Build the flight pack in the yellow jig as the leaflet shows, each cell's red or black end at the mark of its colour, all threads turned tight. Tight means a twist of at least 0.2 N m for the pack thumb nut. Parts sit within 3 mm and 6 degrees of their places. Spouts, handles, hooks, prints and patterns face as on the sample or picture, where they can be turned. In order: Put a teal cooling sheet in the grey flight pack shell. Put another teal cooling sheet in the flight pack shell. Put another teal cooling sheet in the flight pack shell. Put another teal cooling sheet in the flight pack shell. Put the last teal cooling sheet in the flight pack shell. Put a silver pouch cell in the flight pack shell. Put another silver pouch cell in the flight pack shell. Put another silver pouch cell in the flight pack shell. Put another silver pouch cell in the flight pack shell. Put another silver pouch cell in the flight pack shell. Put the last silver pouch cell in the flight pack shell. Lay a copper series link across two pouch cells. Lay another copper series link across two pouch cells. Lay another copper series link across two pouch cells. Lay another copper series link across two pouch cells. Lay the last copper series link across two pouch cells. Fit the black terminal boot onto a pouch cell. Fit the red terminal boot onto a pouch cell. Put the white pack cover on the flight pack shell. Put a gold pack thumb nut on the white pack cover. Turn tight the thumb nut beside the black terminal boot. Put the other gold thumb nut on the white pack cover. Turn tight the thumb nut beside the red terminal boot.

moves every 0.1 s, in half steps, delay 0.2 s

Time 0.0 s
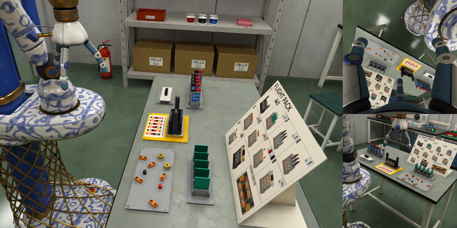C532 R433581424500600500505500600142t500418647i571541647m429541647e363524465

hold
B503502500
B512506500
B523511500
B533516500
B539520500
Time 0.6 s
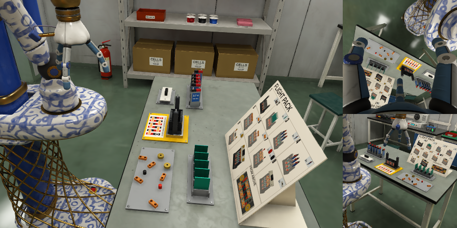C532 R435581425500600500505500600142t500418647i571541647m429541647e364524465

B542521500
B540520500
B535518500
B526514500
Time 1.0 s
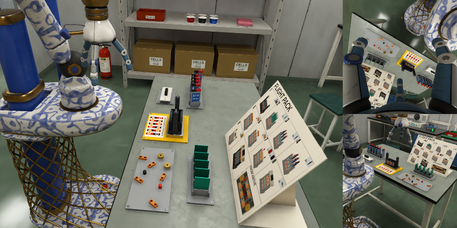C532 R453581433499600500505500600142t500418647i571541647m429541647e380524472

B515508500
hold
hold
hold
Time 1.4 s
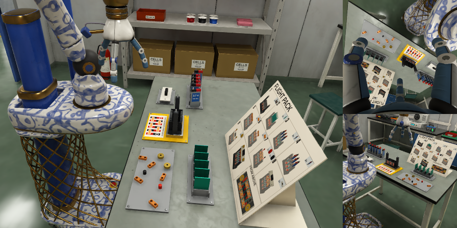C532 R463581437499600500505500600142t500418647i571541647m429541647e392524478

hold
hold
hold
R517510497t500502500i498499500m502499500
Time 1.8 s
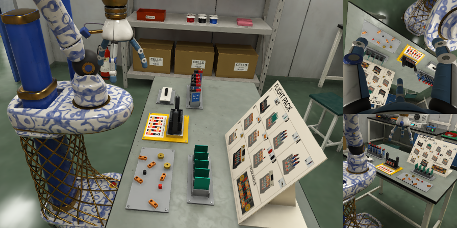C532 R462581437499600500505500600142t500418647i571541647m429541647e392524478

R536524492t500508500i493496500m507496500
R559540486t500512500i490494500m510494500
R573552483t500511500i490495500m509495500
R568548484t500509500i491495500m509495500
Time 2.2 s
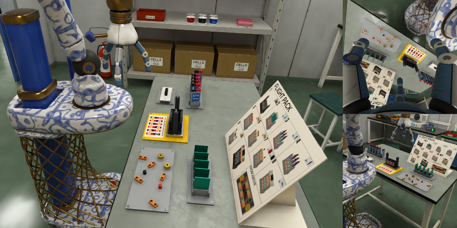C532 R467585436499600501505499600137t500423647i566538647m434538647e396523478

R556538487t500506500i491495500m509495500e581490522
R546530487498502496500t500505500i491494500m509495500e548498496
R549530487t500505500i491495500m509495500e517510452
R561542483t500506500i491494500m509495500
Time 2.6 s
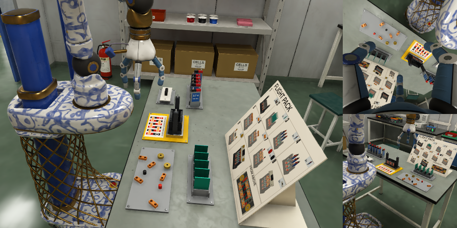C532 R480594433499600501506499600112t500435647i555532647m445532647e415519482

R580556480t500507500i490495500m509495500
R591564481t500508500i490494500m510494500
R591566481t500508500i490494500m510494500
R589568482499502497500t500508500i490494500m510494500
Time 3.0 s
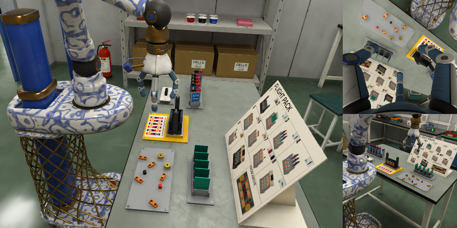C532 R494604430499600501506499600091t500442647i544526647m455526647e420524465

R589570482t500508500i489494500m510494500e573552440
R587568480t500509500i489494500m511494500
R584570481t500511500i489494500m511494500
R577570481t500512500i489493500m511493500
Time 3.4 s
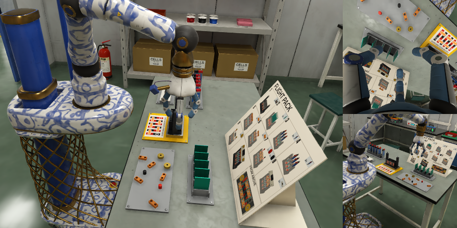C532 R512619426499600501507499600067t500452647i533519647m466519647e434536447

R568566484t500513499i489493499m511493499
R548554488t500513499i493496499m511494499
R527538491t500513500i494497500m506497500
R509518497t500512500i496498500m504498500
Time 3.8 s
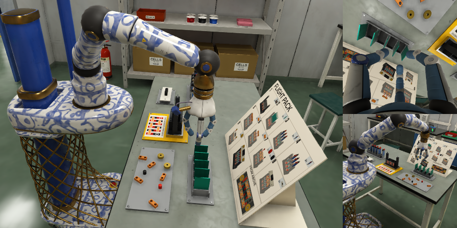C532 R528634423498600501507499600038t500466647i520511647m479512647e450549439

Rt500511500m502499500
Rt500506497i490494495m511494495
Rt500501500i499500500m501499500
Rt500504499i495497498m505497498
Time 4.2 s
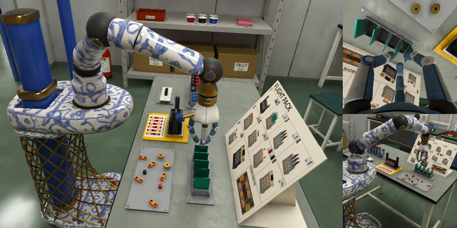C532 R530638422499600500507500600021t500480647i515509647m484509647e453553438

Rt500511496i489493494m511494494
Rt500499501i505503501m495503501
hold
hold
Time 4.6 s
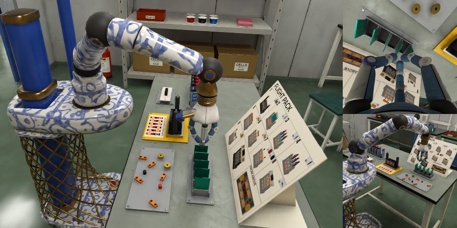C532 R530638422500600500507500600003t500488644i507504643m493504643e453553438

hold
hold
hold
R506506499500502500500
R508514498500504500500
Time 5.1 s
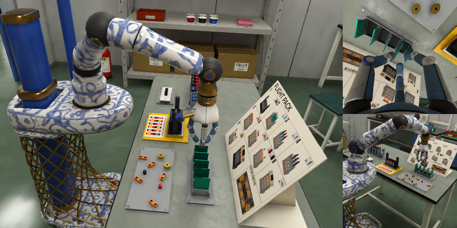C532 R530638422500600500507500600022t500480647i517510646m484509646e453553438

R506526499e506520487
R501536498e503522485
R500540500e503520488
R502540501
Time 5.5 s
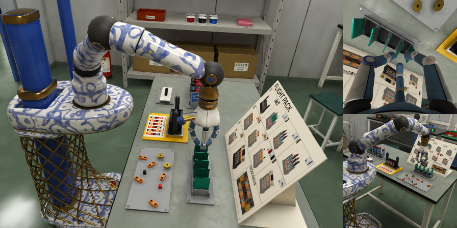C532 R531642422500600500508500600023t500480647i517510646m483510646e454555436

R500530500
R498516499
R498506499
hold
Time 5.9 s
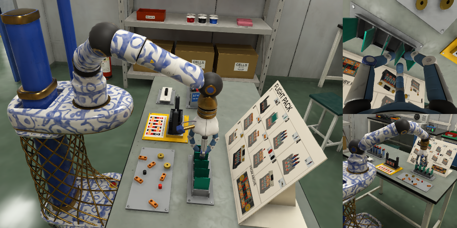C532 R531649422500600500508500600023t500480647i517510646m483510646e455559434

hold
Rt500503500i498499501m502499501
Rt500506500i497498501m503498501
Ri496498500m504498500
Rt500506500i495497500m505497500
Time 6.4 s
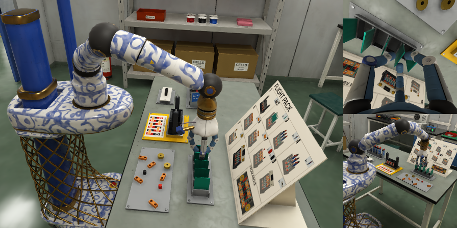C532 R531650422500600500508500600021t500482647i516510647m484509647e455559434

Rt500505500i495497500m505497500
Rt500505500i495497500m505497500
Rt500506500i495497500m505497500
Rt500501499i494497499m506497499
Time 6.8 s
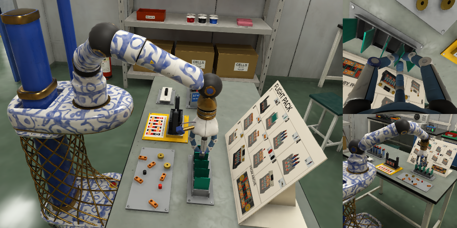C532 R531650422500600500508500600009t500489647i511507647m489506647e455559434

Rt500500499i499499499m506496499
Rt500506497i495496496m505496496
Rt500513494i489492492m510493492
Rt500519490i481489487m516489487
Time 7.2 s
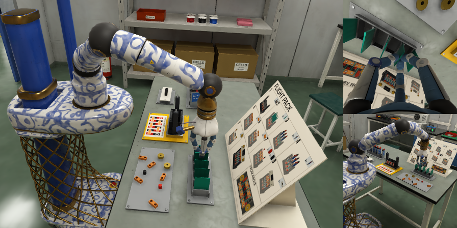C532 R531650422500600500508500600003t500489647i508505647m493505648e455559434

R500498500t500518490i481488487m517488487
R500494500m517487487
R500488500
R499474502i483487487
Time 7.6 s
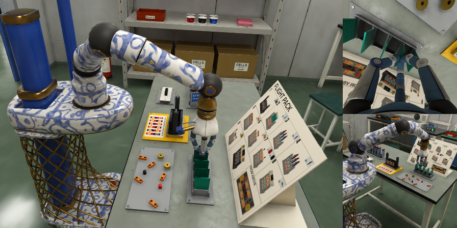C532 R531650422500600500508500600000t500492646i506505646m494505646e455559434

R499462502
R500454500
R502458501
R500474500
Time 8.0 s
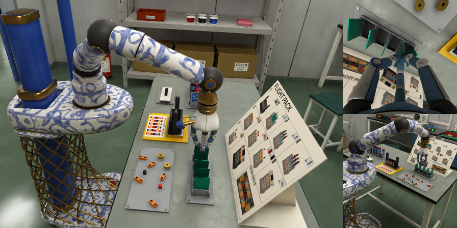C532 R531644422500600500508500600000t500492646i506505646m494505646e454557435

hold
Ri484487487m516487487
hold
R501496503
R499480509
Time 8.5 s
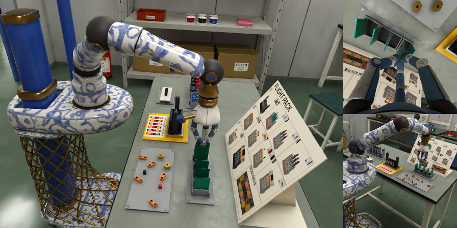C532 R531639422500600500509500600000t500492647i506505646m494505646e453555436

R495460518i484486488m515486488
R487442542
R481432566e475442538
R475434586
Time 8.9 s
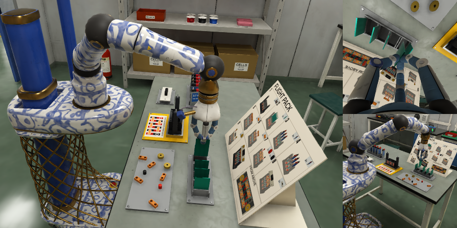C532 R531635423500600500508500600000t500492647i506504646m494504646e452553437

R473442600499500502500i482489486m518489486
R471450606
R470458607
R469466609502498501500e474452557
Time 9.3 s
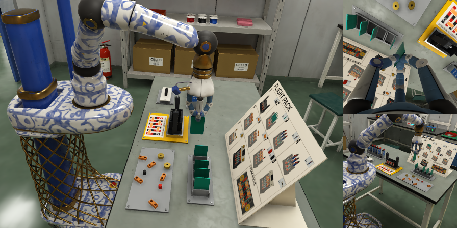C532 R526622440500600499509501600000t500492647i505504646m494504646e446541446

R468474611e477456561
R469482613
R469494613500500500500
R470512612
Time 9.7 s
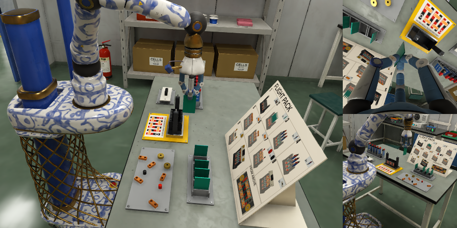C532 R519614462500600498508502600000t500492647i505505646m494505646e440530458

R472530608e501484542
R476554587e517494525
R482570565e529506507
R491566535e530512494
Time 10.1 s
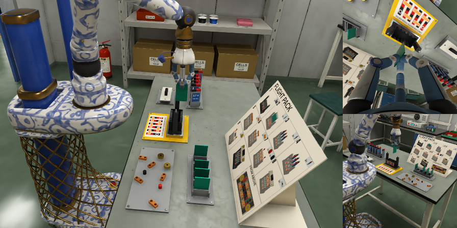C532 R514615483501600497508503600000t500492647i505505646m494505646e438525469

R497548515
R499524504
hold
hold
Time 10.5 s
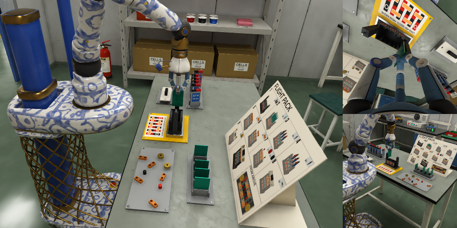C532 R511629494500600498508502600000t500492647i505505646m494505646e444527469

hold
hold
R499502497499498502500
R501504496
R499514497
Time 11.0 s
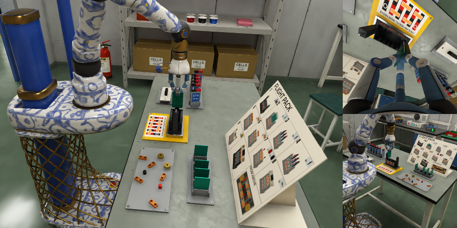C532 R511630494500600498508502600000t500492647i505505646m494505646e444527469

R498522499
R500526500
R501522498
R500514500
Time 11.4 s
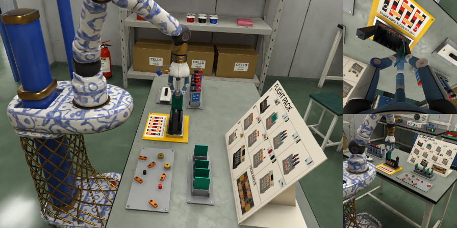C532 R510634494500600498507502600000t500492647i505505646m494505646e446528467

hold
hold
hold
R500520500
R500542500
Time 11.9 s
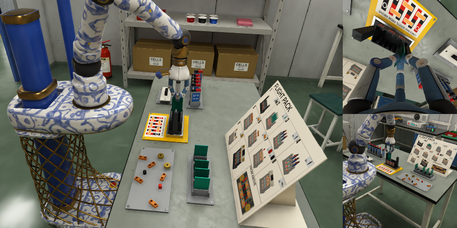C532 R511636494500600497507503600000t500492647i505505646m494505646e448529466

R500554500
R500550500
R500536500
R500520500t500513493i487491490m514491490
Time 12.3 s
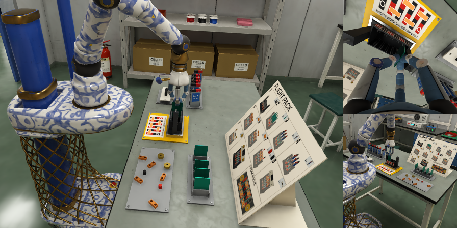C532 R511643494499600497507503600000t500492647i505505646m494505646e453532465

Rt500504498i495497497m505497497
Rt500499500i501500500m499500500
Rt500499500i501500500m499500500
Rt500498500i501501500m498501500
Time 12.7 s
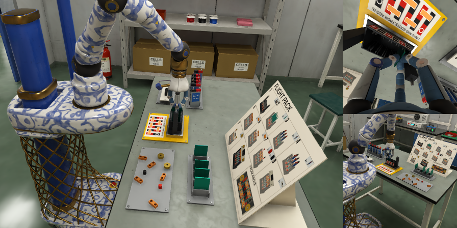C532 R510649494500600498507503600000t500491647i506505646m494505646e456534464

Ri502501500
Rt500495500i505502500m496502500
Rt500495499i507502500m496502500
Ri507502500m496501500
Rt500499500i504501501
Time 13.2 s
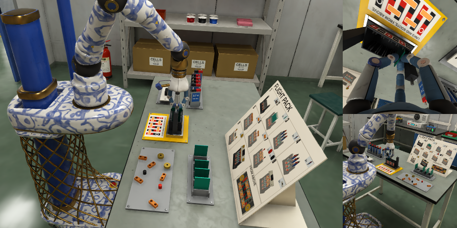C532 R510649494500600497507503600006t500488647i508506646m491507646e456534464

Ri501500501m498500500
hold
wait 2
R500480500t500498500i501501500m498501501e488488511
R502460494
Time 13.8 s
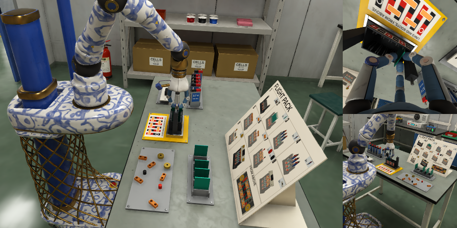C532 R510649494500600497507503600015t500485647i514508647m487508646e456534464

R507444471
R518440443m499500500
R528450418
R532466404
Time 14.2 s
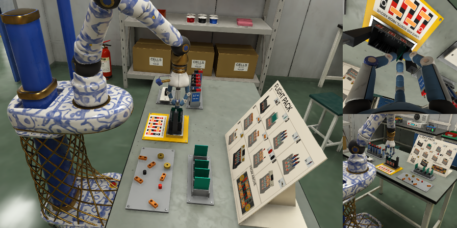C532 R511642492500600497507503600018t500483647i514509647m486509647e451531465

R533480395e495518461
R534488393500500500500e500524460
R534496393500500500500e507530457
R534502393e511536457
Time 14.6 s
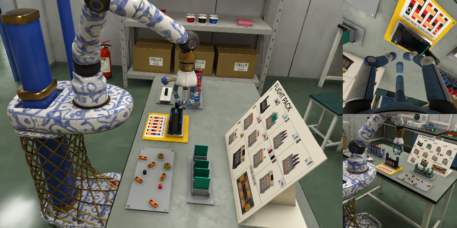C532 R517634473499600498507502600018t500483647i515509647m485508647e447533457

R533510395500500500500e514540457
R535514396e518544457
R533522402e522546459
R528530413e522546467
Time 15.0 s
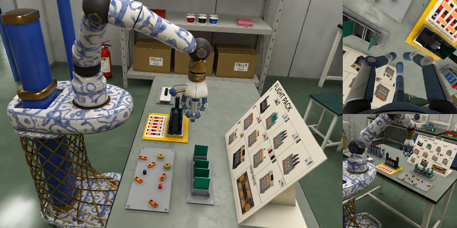C532 R525634451499600499507501600018t500483647i515509647m485508647e449541448

R521532439499500497500e516538475
R512528467
R505516489498500499500
R502506497
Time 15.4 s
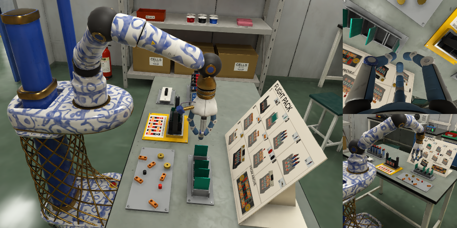C532 R530640433499600500506500600018t500483647i515509647m485508647e454551440

hold
hold
R501504503
R502514501500502500500
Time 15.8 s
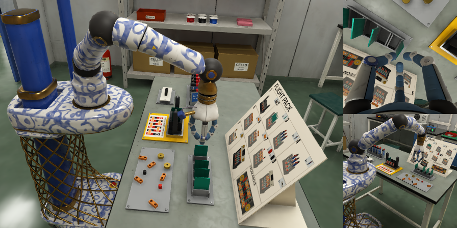C532 R531642431499600500506501600018t500483647i515509647m485508647e454552439

R502530501
R502540501
R500532500
R500518500
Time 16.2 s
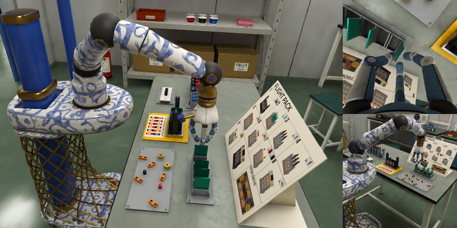C532 R531646432499600500507500600018t500483647i515509647m485508647e455554439

hold
R500502500
hold
Rt500506500i495497500m505498500
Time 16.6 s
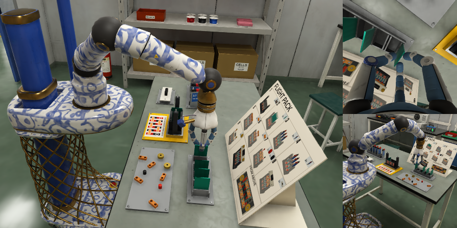C532 R531650432499600500507501600018t500483647i515509647m485508647e456556438

hold
Rt500506500m505497500
Rt500506500i495497500m505497500
Rt500506500i495497500m505497500
Rt500501499m505497499
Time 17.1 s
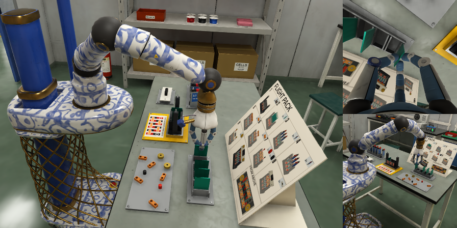C532 R531650432499600499507501600008t500489647i510506647m490506647e456556438

Rt500503499i498498499m502498499
Rt500509495i491494494m509494494
Rt500516492i485490489m515490490
Rt500519489i480487485m519487485
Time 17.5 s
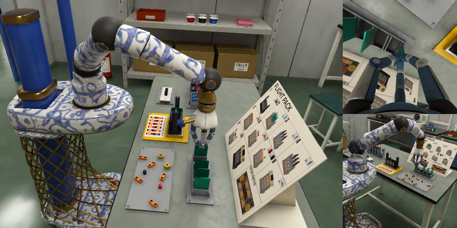C532 R531650432499600499507501600003t500490648i508505648m493505647e456556438

R500496500i482487486m518487486
R500492500
R499482502t500517490
R499468502
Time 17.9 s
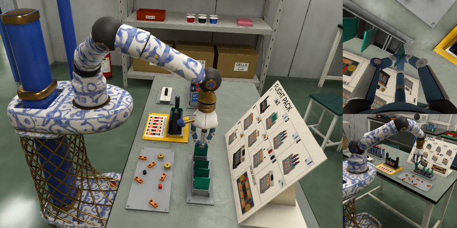C532 R531649431499600499507501600000t500492647i506505646m494505646e456556438

R499458502
R500454500
R500466500e496484509
R500484500e500490507
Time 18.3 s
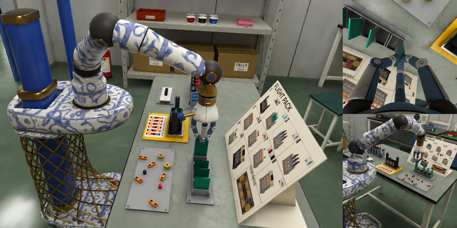C532 R531642432499600499507501600000t500492647i506505646m494505646e455553439

Ri483486487m516487487
hold
hold
R498482503
R495462511
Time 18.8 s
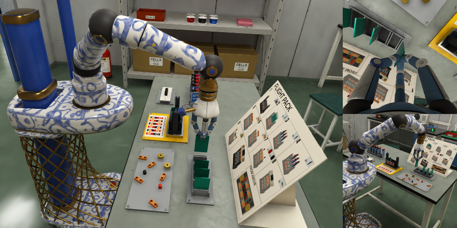C532 R531639432499600500507501600000t500492647i506504646m494504646e454551440

R487446535
R480440556
R473440573
R468442582i484486487m516486488e468446549
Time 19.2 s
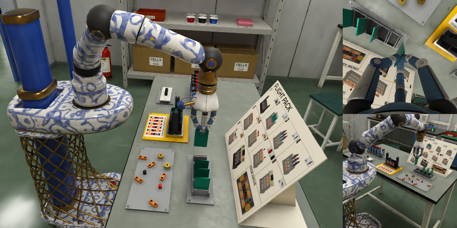C532 R530633435500600499507501600000t500492647i506504646m494504646e452547442

R465448590e469446554
R465452594e469450554
R466462595e470456552
R465470597e471462555
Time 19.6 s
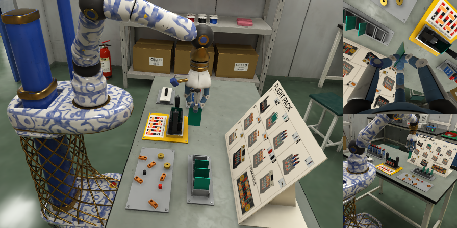C532 R524621451500600499507501600000t500492647i506504646m494504646e445536452

R463480600
R463494600t500518490i484485487m515485487
R465520594500500500500
R470546583
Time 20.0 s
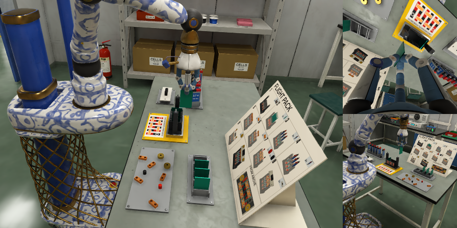C532 R517614471500600499508501600000t500492647i506504646m494504646e439527464

R479566558
R489576531e532512492
R496564514e532514488
R499544504e524512489
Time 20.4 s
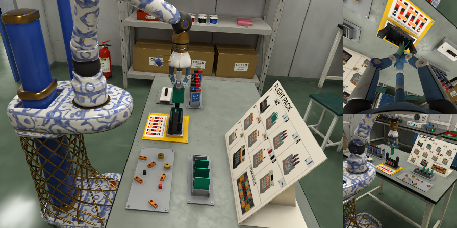C532 R510622488500600498508502600000t500491647i506504646m494504646e439525469

R500522500
hold
Rt500519489i485485488m514486488
hold
